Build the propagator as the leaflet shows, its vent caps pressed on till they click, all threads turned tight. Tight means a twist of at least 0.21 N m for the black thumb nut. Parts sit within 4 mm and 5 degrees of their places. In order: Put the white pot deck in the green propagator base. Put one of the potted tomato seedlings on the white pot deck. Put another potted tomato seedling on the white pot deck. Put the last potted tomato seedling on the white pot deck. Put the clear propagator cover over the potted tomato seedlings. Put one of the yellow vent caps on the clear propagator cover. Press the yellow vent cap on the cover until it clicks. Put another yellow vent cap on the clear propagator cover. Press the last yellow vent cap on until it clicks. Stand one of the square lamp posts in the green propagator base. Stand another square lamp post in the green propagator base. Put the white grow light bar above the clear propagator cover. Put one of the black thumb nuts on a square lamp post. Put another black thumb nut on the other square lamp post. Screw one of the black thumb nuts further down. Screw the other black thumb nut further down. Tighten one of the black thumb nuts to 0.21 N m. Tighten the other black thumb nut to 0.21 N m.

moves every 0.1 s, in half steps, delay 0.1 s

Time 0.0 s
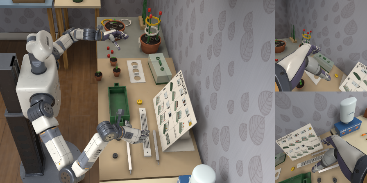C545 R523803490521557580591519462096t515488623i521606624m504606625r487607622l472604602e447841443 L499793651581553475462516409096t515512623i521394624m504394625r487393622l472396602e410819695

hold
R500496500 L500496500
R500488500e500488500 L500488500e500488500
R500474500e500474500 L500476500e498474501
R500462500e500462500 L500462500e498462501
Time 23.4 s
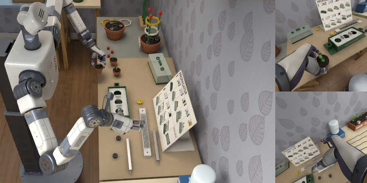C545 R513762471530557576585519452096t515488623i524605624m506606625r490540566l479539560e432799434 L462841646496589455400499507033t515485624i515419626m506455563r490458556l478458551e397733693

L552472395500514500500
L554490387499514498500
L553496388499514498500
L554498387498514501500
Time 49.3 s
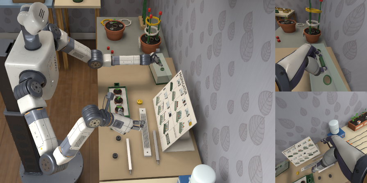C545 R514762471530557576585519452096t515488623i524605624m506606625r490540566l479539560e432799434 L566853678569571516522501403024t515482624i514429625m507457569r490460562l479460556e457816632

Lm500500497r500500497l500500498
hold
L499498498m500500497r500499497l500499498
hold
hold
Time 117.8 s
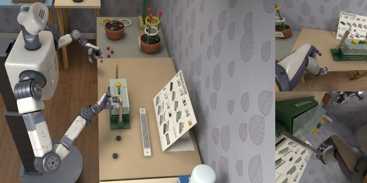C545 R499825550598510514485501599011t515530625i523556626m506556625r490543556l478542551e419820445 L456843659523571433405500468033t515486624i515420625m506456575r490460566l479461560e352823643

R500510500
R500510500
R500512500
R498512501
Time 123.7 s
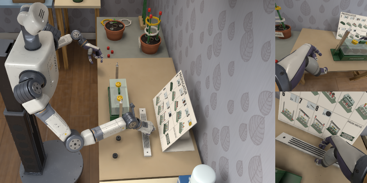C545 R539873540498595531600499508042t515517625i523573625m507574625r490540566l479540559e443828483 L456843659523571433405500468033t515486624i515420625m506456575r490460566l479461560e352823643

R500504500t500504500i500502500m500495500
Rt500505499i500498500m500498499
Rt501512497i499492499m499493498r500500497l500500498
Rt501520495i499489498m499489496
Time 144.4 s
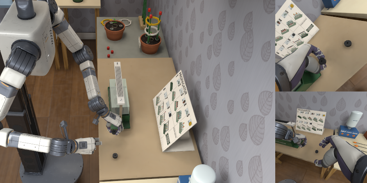C545 R469825478504585553597485517056t515511625i524582625m507583625r490540566l478539559e366783456 L489857528500600498400500507021t515473624i524438625m507436625r490458557l478459551e440789610

R552574530469444486500 L424410545495464503500r499499499l500499500e464518544
R553574532471444485500 L438414565496466502500e467514551
R556578533471442485500 L461420590497466504500e473508564
R554578534471442485500 L480428605497466504500e477500573
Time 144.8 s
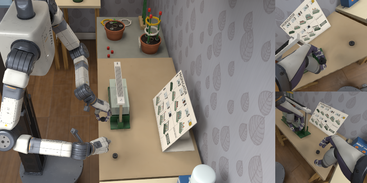C545 R479841484495594533580484558056t515511625i524582625m507583625r490540566l478539559e387787453 L474839539500600494402499482021t515473624i524437625m507436625r490457556l478458551e433792621

R554580534471444485500 L490432613497466504500e479494577
R552582535471448485500 L491434615498464505500e479492572
R546576531474454488500 L491434615500462504500e479490568
R540566527480460490500 L491436611500464504500e479488561
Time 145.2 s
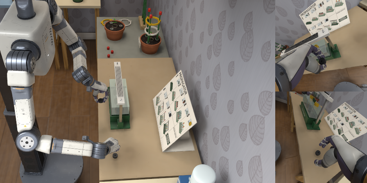C545 R490858490496599511549493587056t515511625i524582625m507583625r490540566l478539559e408790459 L472824562499600491409495458021t515473624i524437625m507436625r489457556l478458551e428791637

R528546517488474493500 L492446590501472502500e473494544
R516526510494486496500 L495460564501478502500e431524500
R509518505495492498500 L497466553501482502500e388546456
R506516504496494497500 L493468554503480501500e376546436
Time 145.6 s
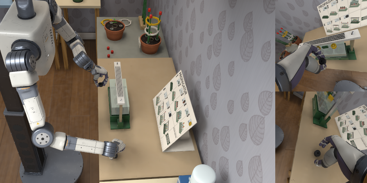C545 R496867494498600502533499594056t515511625i524582625m507583625r490540566l478539559e417790464 L471813579499599490419493441021t515473624i524437625m507436625r489457556l478458551e415794638

R504510503498496496500 L493458572503476501500e379538414
L493444597503470501500e388528387
L493436614505466502500e418516375
L493436619505466502500e458504376
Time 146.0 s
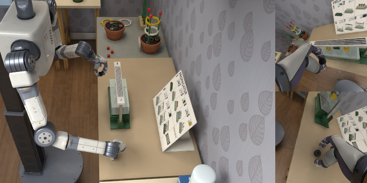C545 R497869494500600501531499595056t515511625i524582625m507583625r490540566l478539559e418790465 L469803596500600490431493428021t515473624i524437625m507436625r489457556l478458551e393800617

L504452609505466502500e503500405
L520474601508466503500e537500442
L551510582508466503500e555502500
L580548564508464503500e559500529
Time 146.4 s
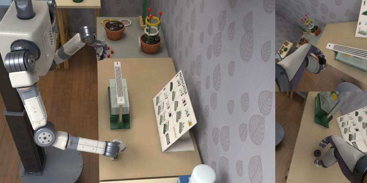C545 R496869494500600501531499595056t515511625i524582625m507583625r490540566l478539559e418790465 L470795618500600494451495413021t515473624i524437625m507436625r489457556l478458551e398800605

L585564548510466502500e556498533
L575558537509466500500e552496515
L556544524506474499500
L538530515504482500500
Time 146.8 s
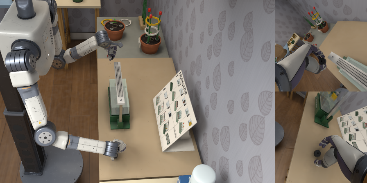C545 R497869494500600500531500595056t515511625i524582625m507583625r490540566l478539559e418790465 L486806629499600499474499403021t515473624i524437625m507436625r489457556l478458551e409800610

L521516507
L509506505
hold
Lt503485496m499507498
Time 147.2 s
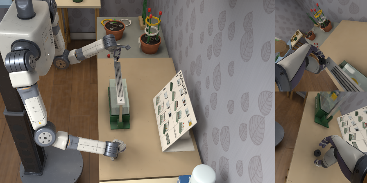C545 R497869494500600501531499595056t515511625i524582625m507583625r490540566l478539559e418790465 L490810630499600500479500402021t515473624i524437625m507436625r489457556l478458551e411799609

Rt500503500i500496500m500496500
R503512501t500511500i500488500m500488500
R504524503t500511500i500488500m500488500
R502524504t500511500i500488500m500487500
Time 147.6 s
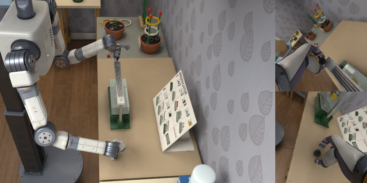C545 R497871494500600501531499595043t515517625i524575625m507575626r490540566l478539559e419790466 L490810630499600500479500402021t517473624i524437625m506436626r489457556l478458551e411799609

R501514502t500511500i500488500m500488500
R498508501t500511500i500495500m500494500
Rt500505500i500494500m500495500
Rt501505498i499497499m499498499
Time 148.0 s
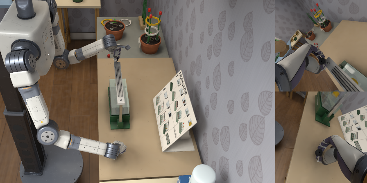C545 R497873494500600501531499595023t514526625i524565626m507564626r490540566l478539559e420791467 L490810630499600500479500402021t517473624i524437625m506436626r489457556l478458551e411799609

Rt502510496i499494498m499495497r500500497l501500498
Rt502515495i499493497m499493496 Lt500485496
Rr500500497l501501497
Rt501515496i499492498m500494498r500500497
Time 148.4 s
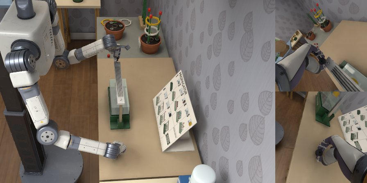C545 R497873494500600501531499595021t515527624i524564625m506563625r490540564l479539557e420791467 L490810630499600500479500402021t516473624i524437625m506436626r489457556l478458551e411799609

R500500500l501500498
Rr500500497l500500498
hold
Rr500501497l500500498
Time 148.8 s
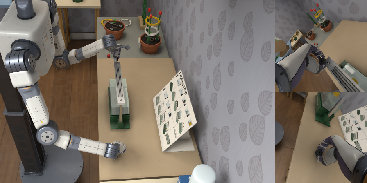C545 R497873494500600501531499595021t515527624i524564625m506563625r490540560l479540554e420791467 L490810630499600500479500402021t516473624i524437625m506436626r489457556l478458551e411799609

R500498500
R500496500r500501497l500501498
R500480504498498501500
R501460515498494501500
